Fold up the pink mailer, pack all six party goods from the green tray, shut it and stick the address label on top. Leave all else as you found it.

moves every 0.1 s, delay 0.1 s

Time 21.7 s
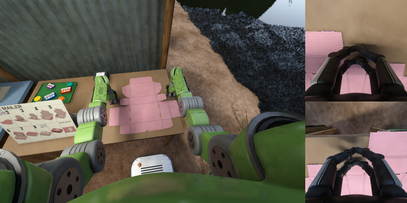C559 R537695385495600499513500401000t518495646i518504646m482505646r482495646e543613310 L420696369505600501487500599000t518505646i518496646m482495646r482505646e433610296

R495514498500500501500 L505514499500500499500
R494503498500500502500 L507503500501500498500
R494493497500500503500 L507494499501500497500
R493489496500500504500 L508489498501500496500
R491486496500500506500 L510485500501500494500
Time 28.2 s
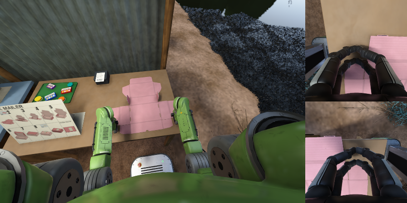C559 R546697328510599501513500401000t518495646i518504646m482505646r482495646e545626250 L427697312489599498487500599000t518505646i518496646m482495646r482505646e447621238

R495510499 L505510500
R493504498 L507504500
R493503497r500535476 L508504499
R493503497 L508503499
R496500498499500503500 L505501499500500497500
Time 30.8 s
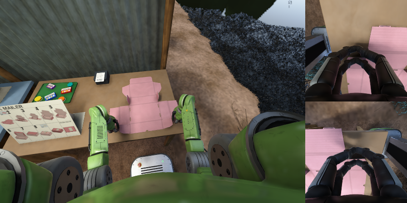C559 R542692327493600499513499401000t518495646i518504646m482505646r482495646e545625251 L431692312507600500487501599000t518505646i518496646m482495646r482505646e447620238

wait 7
R503508500501500498500 L496507500501500502500
R505516501502500496500 L492515500501499504500
R504519501501500496500 L494519500501499504500
R502517500501500497500 L497517500501500503500
R500513499 L501513499
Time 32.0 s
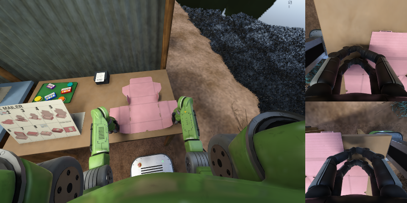C559 R544698328497600500513500401000t518495646i518504646m482505646r482495646e545627251 L429698312503600501486500599000t518505646i518496646m482495646r482505646e447622239

R497508499 L503508499
R495503498500500501500 L505503500
R495500498500500502500 L505500500500500498500
R494496498500500504500 L506497500501500495500
R493492498499500507500 L507493500501500493500
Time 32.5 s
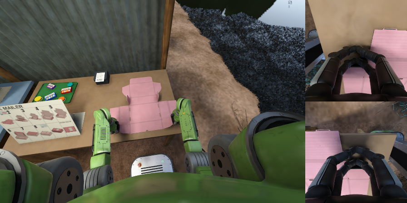C559 R542701328497600500514500401000t518495646i518504646m482505646r482495646e545628251 L430701313503600501486500599000t518505646i518496646m482495646r482505646e447624239

R490488497498500509500 L510488500501500492500
R488486497498500509500 L513485501501500491500
R500500500500500500500 L500500499500500500500
hold
hold
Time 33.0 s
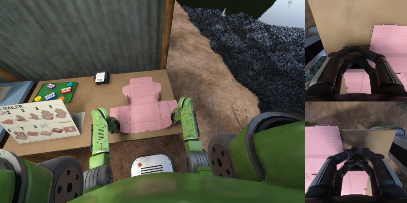C559 R541699327490600499513501401000t518495646i518504646m482505646r482495646e545628251 L432699313509600502487499599000t518505646i518496646m482495646r482505646e447623239

R500499499
hold
L500500499
Re500499500 Le500507499
Le501501500
Re500500500
hold
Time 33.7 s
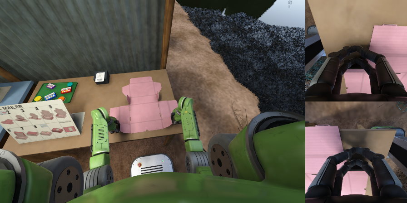C559 R541699327491600499513500401000t518495646i518504646m482505646r482495646e545628251 L432699313509600502487499599000t518505646i518496646m482495646r482505646e447624238

hold
hold
R500500499499500500500 L500500499499500500500
R500500500493500499500 L500500499493500499500
R500499501487500499500 L500499500487500497500
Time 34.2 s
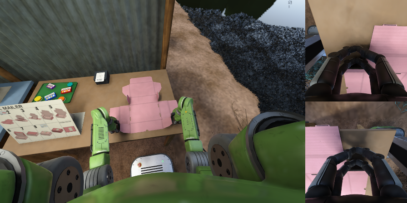C559 R541698327491600498513499401000t518495646i518504646m482505646r482495646e545627252 L432699313509600501487501599000t518505646i518496646m482495646r482505646e446624239

R498496501487500501500 L502495501487500495500
R495492501490500503500 L505492502491499494500
R493489499494501505500 L507489501496499493500
R491488497497501506500 L510488499500499493500
R488488495499501506500 L513487499501499494500
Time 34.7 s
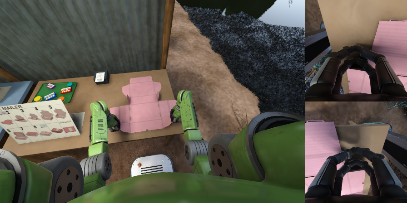C559 R538695327486597481513483402000t518495646i518504646m482505646r482495646e545625262 L434695313519597485487517598000t518505646i518496646m482495646r482505646e444621248

R484488495500501505500 L516488501501499495500e501495500
R479489496500501505500 L521490503501499496500e502496498
R476491497501501504500 L525492503502499497500e503499495
R473495495501500502500 L528495503e504501495
R472498494 L528497503
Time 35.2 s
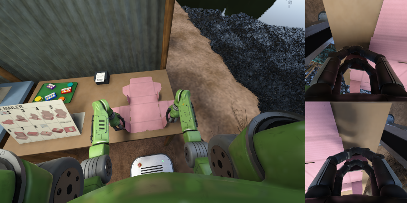C559 R528691326478596481513484402000t518495646i518504646m482505646r482495646e544624261 L445691314526596488487516598000t518505646i518496646m482495646r482505646e445620247

R471501494501500498500 L529501503500501502500
R471504495501499495500 L529505503500501505500
R473508496503499493500 L527508504501501508500
R476510496505499492500 L523511503502501509500
R481513495506499492500 L519512502504501510500
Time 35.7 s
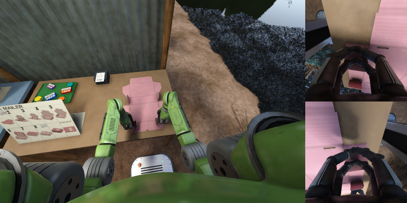C559 R514693324487598484513486402000t518495646i518504646m482505646r482495646e542626260 L459693316517598488487514598000t518505646i518496646m482495646r482505646e447622247

R485513496507499492500 L516513500504501510500
R489513497507499493500 L512513500504501509500
R492512498506499494500 L509512500504500507500
R495508498505500497500 L505508499504500504500
R500502498503500499500 L500503498503500502500
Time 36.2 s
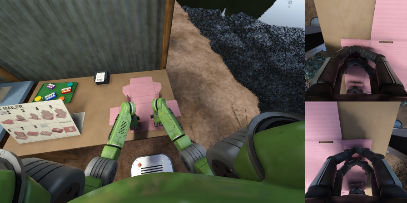C559 R507699323500600495514495401000t518495646i518504646m482505646r482496646e541629258 L465699318501600495486505599000t518505646i518496646m482495646r482504646e448625247

R510493499503500500500m500465476 L490494496503500501500
R522483502503500500500 L478483495503500501500
R534478506 L466478496
R542482509501500500500 L458482497
R545487515501500499500 L453487501500500501500
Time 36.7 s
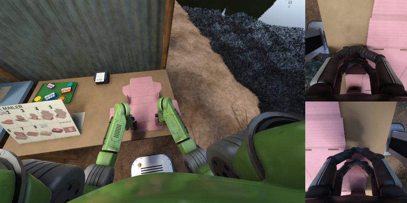C559 R518692325500600500514500401000t518495646i518504646m482505646r482495646e544627253 L455693316500600500487500599000t518505646i518496646m482495646r482505646e447623240

R544491521501500497500 L452491507500500503500
R542495527501500495500 L452495514499500505500e497495518
R539499532501500493500 L453499518499500506500e495496524
R538500534501500493500 L453500521499500507500e493497527
R538500533501500493500 L454501521499500508500e492498528
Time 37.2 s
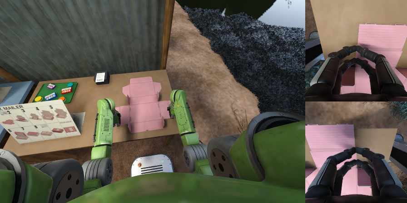C559 R539690337506600501514500401000t518495646i518504646m482505646r482495646e544626258 L430690322495600499486500599000t518505646i518496646m482495646r482505646e446621246

R536501534501500492500 L455501522499500509500
R535504535502500490500 L457504523499500509500
R532508537502500489500 L459508526499500510500
R527511535502500489500 L463510526499500511500
R517507523502500493500 L477507517499500508500
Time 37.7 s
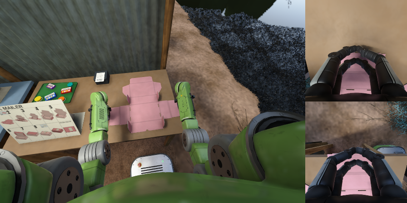C559 R558692355521598502513499401000t518495646i518504646m482505646r482495646e544625275 L408693335480598497486501599000t518505646i518496646m482495646r482505646e441620261

L491502506
R501499499 L499499499
hold
hold
hold
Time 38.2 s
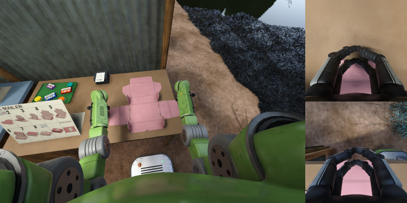C559 R561693359525597504513500401000t518495646i518504646m482505646r482495646e545625280 L404694338475597496486500599000t518505646i518496646m482495646r482505646e439620267

R499501501 L500500502
R499501501500500499500
L500499500
hold
hold
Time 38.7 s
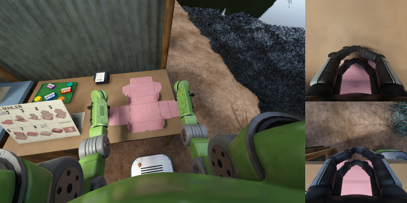C559 R561694359526597503513500401000t518495646i518504646m482505646r482495646e545625280 L404694338475597496486500599000t518505646i518496646m482495646r482505646e439620267

R503507501500500503500 L499509501501501498500
R504516503499500506500 L498517504502501495500
R502517502499500505500 L500518503
R500512500 L501512501
R497506498 L504506499
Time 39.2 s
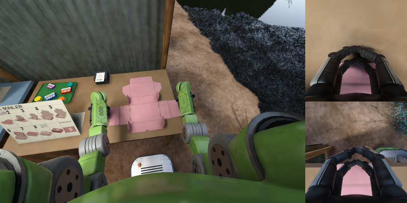C559 R561700360520598502513500401000t518495646i518504646m482505646r482495646e546626282 L404700339479598497487500599000t518505646i518496646m482495646r482505646e438622268

R495502497 L505503498
R494500498501500501500 L506503498500500499500
R495499499500500503500 L506503499500500497500
R498498500499500507500 L503501499501500493500
R500495500498500512500 L501498498501500488500
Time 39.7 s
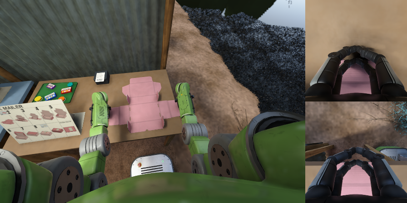C559 R559700360518598503513500401000t518495646i518504646m482505646r482495646e545626282 L406700341481598499487499599000t518505646i518496646m482495646r482505646e438622269

R501492500498500513500 L501492498502500486500
R499487499498500513500 L502487499502500487500
R496484497498500512500 L504484499502500489500
R493483497498500511500 L508483499501500490500
R489483496498500509500 L512482500501500491500
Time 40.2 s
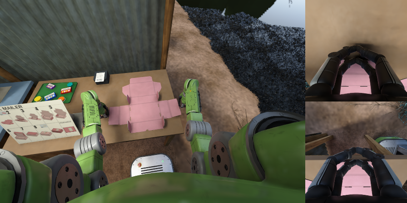C559 R559695360497600500513500401000t518495646i518504646m482505646r482495646e549624284 L406695340502600502487499599000t518505646i518496646m482495646r482505646e434620269

R485484496499500507500 L515484500500500493500
R483486495499500505500 L518486500500500495500
R482488495 L519488501500500496500
R485493496499499502500 L517492500
R490496497 L511496499
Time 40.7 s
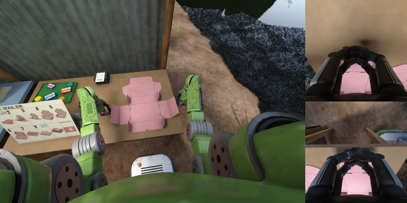C559 R553686360488599500513501401000t518495646i518504646m482504646r482495646e549621284 L412686342511599503487498599000t518505646i518496646m482495646r482505646e434617269

R501497498499500500500 L500498498
R513500500499500498500 L489500496499501501500
R524513502500500497500 L477512496499500504500
R527528503501500496500 L473528495499500505500
R519537502501500496500 L481538496500500504500
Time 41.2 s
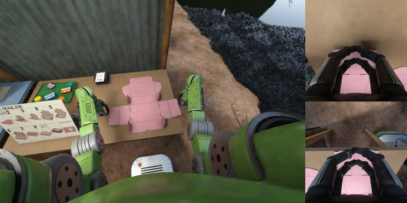C559 R558689360490600499514500401000t518495646i518504646m482505646r482495646e550621284 L407689340508600501487500599000t518505646i518496646m482495646r482505646e433617269

R509536501501500497500 L491535498500500503500
R502523499501500498500 L498522498
L500508499
hold
hold
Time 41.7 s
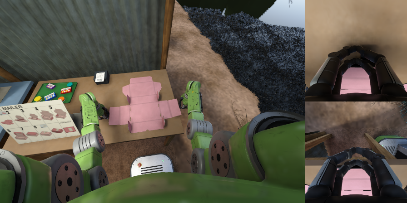C559 R562701360494600499514500401000t518495646i518504646m482505646r482495646e551625285 L403701339505600501487500599000t518505646i518496646m482495646r482505646e432621270

hold
R500500500
R498500500 L501499500
R495499499500500501500 L505499500501500499500
R493496498500500503500 L507497500501500497500
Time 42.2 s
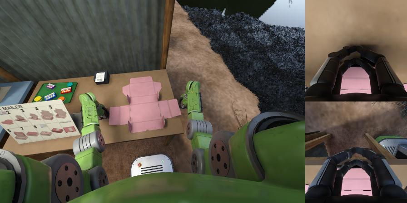C559 R561701360494600499514500401000t518495646i518504646m482505646r482495646e551625286 L404701340505600501487500599000t518505646i518496646m482495646r482505646e432621270

R493492497499500504500 L508493499501500496500
R492489497499500505500 L509489500501500495500
R488487497499500507500 L513487500501500493500
R484488496499500508500e500493501 L517487501500500492500e500499501
R481491496498500508500 L521490502500500492500
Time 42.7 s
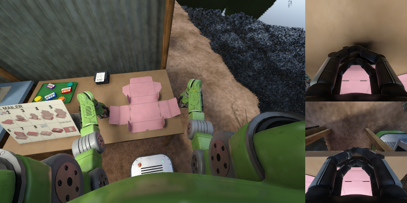C559 R557695360486599499514501401000t518495646i518504646m482505646r482495646e551624286 L408696341513599503487498599000t518505646i518496646m482495646r482505646e432621270

R478497495498500506500 L524498502500501493500
R476506495498500504500 L526507502500501495500
R478511496499500502500 L521509504
R482508497 L517508502500500499500
R485504495500500501500 L514504500
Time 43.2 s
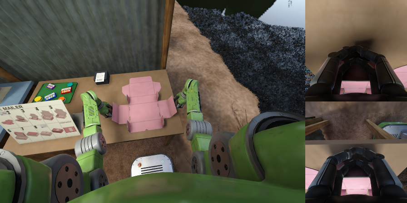C559 R546696358477597497513500401000t518495646i518504646m482505646r482495646e550624284 L419696342522598504487499599000t518505646i518496646m482495646r482505646e434622268

R488496496500500501500 L513496499500500499500
R488488497500500502500 L513488500500500498500
R487482497500500502500 L514482501500500498500
R484478497500500503500 L516478502501500498500
R481478496499500503500 L520478502501500497500
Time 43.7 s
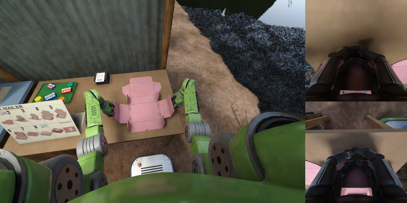C559 R540691357475597497513501401000t518495646i518504646m482505646r482495646e548624283 L425692342524597504487499599000t518505646i518496646m482495646r482504646e436622268

R478481496 L522481502
R476484496 L524484503
R480489496 L519489502
R490494497 L510495500
Le499489503
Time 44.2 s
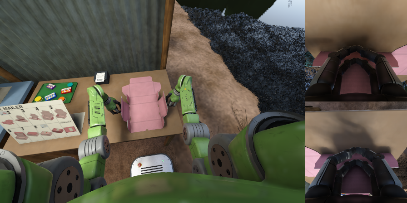C559 R529683356473596497513500401000t518495646i518504646m482505646r482495646e545622281 L436684344526596504487499599000t518505646i518496646m482495646r482505646e439620266

Re500501501 Le499490503
hold
hold
hold
R515491502499506498500t500519488i500470480m500469480r500531480 L485490497501507501500t500481489i500529481m500530481r500471481
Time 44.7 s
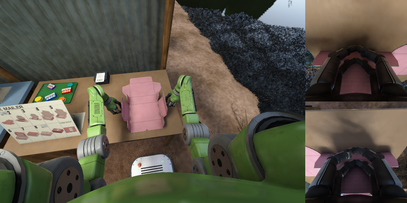C559 R529684356473596496513500401000t518495646i518504646m482505646r482495646e545623281 L436684344527596504487499599000t518505646i518496646m482495646r482505646e439618266

R530482504497513496500t500504496i500489492m500489492r500512492 L470482495501514502500t500505499i500502496m500502496r500498496
R535478505496517495500t500486500i500513499m500512499r500488499 L465478495502518503500t500529502i500469502m500469502r500531502
R531480504496518495500t500482501i500522501m500521500r500479500 L468480495502518503500t500542501i500459502m500460502r500539502
R523482504496518494500t500483502m500523502 L477481495502518503500t500535500i500458501m500460501r500543500
R513484504496518494500m500519501 L488483496502518503500t500518498r500535495
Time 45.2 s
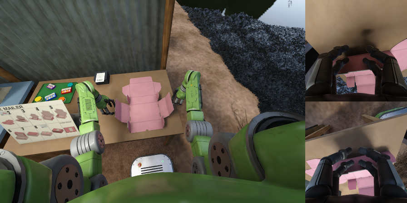C559 R543675358478598497488495401022t518480646i518518646m482518646r482482646e548620283 L422676342524597501513496599056t518539648i518467648m482466649r482533649e435613269

R503487503496518494500m500507500 L498485496502519504500t500506499r500514498
R495488503496518494500m500500501 L505486497502519504500
R491489503496517495500m500497500 L509487497502518503500
R490490504496517495500m500497500 L511488497502518503500r500498500e506499499
R488492504495518495500e493492511 L514490497502518503500r500498500e507504499
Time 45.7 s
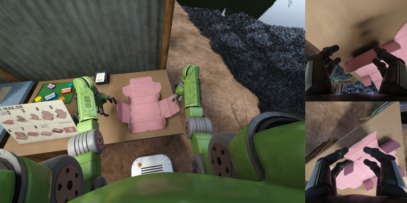C559 R543669360487599495457490410035t518474647i518526647m482527647r482474646e547617286 L422669340518598498544494589084t518550647i518450646m482450647r482553646e436609269

R486493505496518494500e492492512 L518492498502518503500r500498500e508505498
R484495506496517494500e491494514 L522495499502518503500r500498501
R483498506496517495500e491497516 L526498498501519503500
R481499507496518495500e490494516 L531500499501519503500e511505498
R479501508496518495500e494494509 L534502500502518503500r500499500e512508497
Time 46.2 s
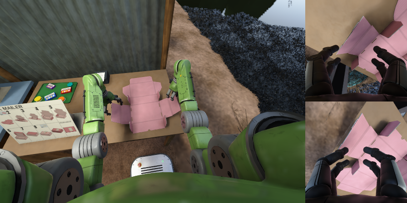C559 R535666363495599490430489430035t518474647i518526647m482526646r482474646e543613292 L433665340511599496572495569084t518550647i518450646m482450647r482551647e440609266

R478502509496517495500 L537504500502518502500
R477503509496517495500 L537504500502518502500
R476504510496517495500 L538508500502518502500
R476506510497518495500 L539512501502518502500
R477507511497518495500 L541518502503518502500
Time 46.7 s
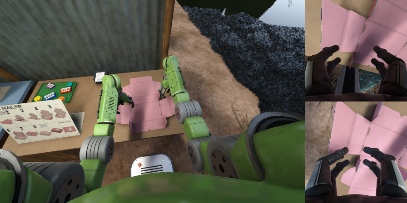C559 R524667369500599483411493456035t518474647i518526647m482526646r482474646e537609302 L452667340505600497591497542084t518550647i518450646m482450647r482550647e447611265

R477509511497518495500 L542524503503517503500
R476510512497517495500 L542529504502516502500
R478511512497516495500 L539530504502515502500
R486507508498510497500 L524520502502510501500
R495502503500504500500 L509508500
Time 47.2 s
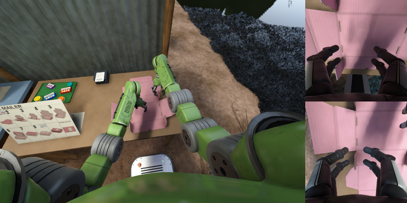C559 R512673375504597475401500485035t518474647i518526647m482526646r482474646e529605314 L473681342499600500599501514084t518550647i518450646m482450647r482550647e453616267

hold
hold
R500499497501500500500
R500499499
hold
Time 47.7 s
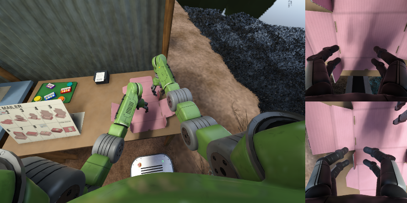C559 R512673375503597476401500487035t518474647i518526647m482526646r482474646e528605315 L473681342499600501599500513084t518550647i518450646m482450647r482550647e454617267

L499499499
hold
L500499498
hold
hold
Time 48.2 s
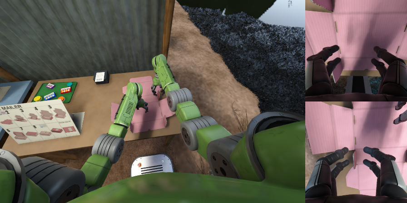C559 R512673375503597476401500487035t518474647i518526647m482526646r482474646e528605315 L473681342500600501599500513084t518550647i518450646m482450647r482550647e454617266

R504508500500498500500 L507518499500498500500
R506517502500497500500 L512536500499496499500
R505521501 L510541499
R503519501500499500500 L505533500
R501516499 L501525498
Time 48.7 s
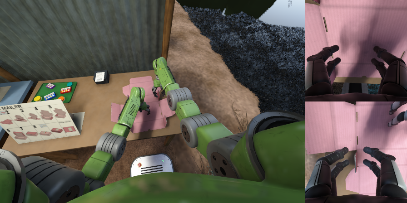C559 R513680376503597476401499484035t518474647i518526647m482526646r482474646e529606316 L477694342500600499599500516084t518550647i518450646m482450647r482550647e455620268

R500511498 L500517498
R500507497 L499512498
R500505498 L499510498
L499511498
Li500501501
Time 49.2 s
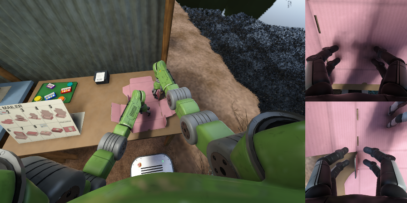C559 R513685377504597476401500483035t518474647i518526647m482526646r482474646e528606319 L477700343500600500599500516085t518550647i518449646m482449646r482549646e456623271

Lr500501501
L498510498500500500500i500502501m500502501
Li500503501r500502501
Rm500492500r500508501
Rm500491500r500509500 Lm500503501
Rm500491499r500509499 Li500503501r500502501
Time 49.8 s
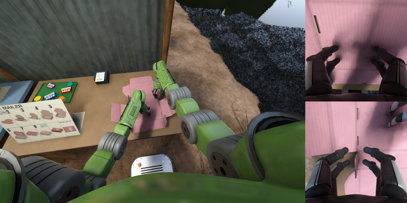C559 R513685377504597476401500483035t518474647i518526647m482522647r482477647e528606319 L477700343500600500599500516085t518550647i518449646m482449646r482549646e456623271

Rm500490499r500511498 Lr500503501
Rm500490498r500510498 Li500504501m500503501
Rm500490498r500510498
Rm500490498r500509498 Lm500503501
Rm500493498 Lr500503502
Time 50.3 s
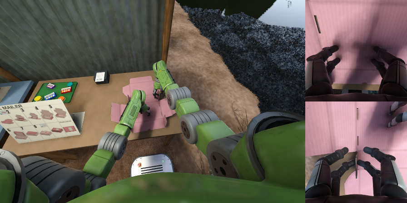C559 R513685377504597476401500483035t518474647i518526647m482509645r482492645e528606319 L477700343500600500599500516084t518550647i518449646m482449646r482550646e456623271

Rm500490497r500510497 Lm500503501
R500501500m500488495r500511496 Li500504501
Rm500487493r500512494 Lm500504501
Rr500513493 L499511498
Rm500487493
Li500504501
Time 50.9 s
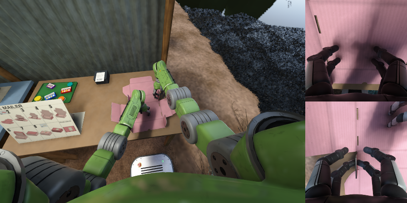C559 R513685377504597476401500483035t518474647i518526647m482507645r482493645e528606319 L477700343500600500599500516084t518550647i518450647m482450647r482550647e456623271

hold
R500500499 Lr500504500
R501501497
R501501493501500500500
R502501487502500500500
R503501482502500500500
R504503479502500500500
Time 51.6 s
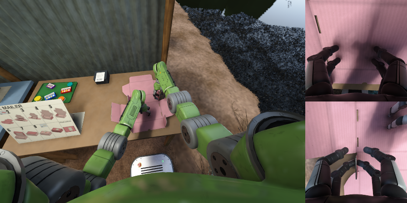C559 R514685374503598478401500483035t518474647i518526647m482507644r482493644e529611314 L477700343500600500599500517084t518550647i518450647m482450647r482550647e456623271

R504506478502500500500
R504508477501500500500
R504511478501500500500
R504514479502500501500 Li500504501
R503517481502500501500
